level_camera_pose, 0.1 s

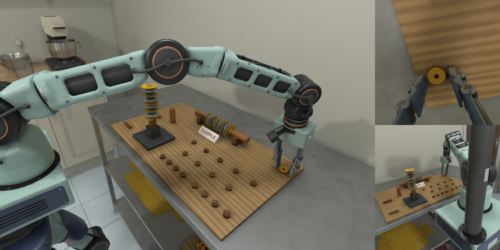R 329 473 549, 12 99 12, -67 0 74, 41. Base. Camera 510, 0 50 86, 100 -1 0
R582618387512599512433500574041 B500500500

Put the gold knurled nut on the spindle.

R582618387512599512433500574023
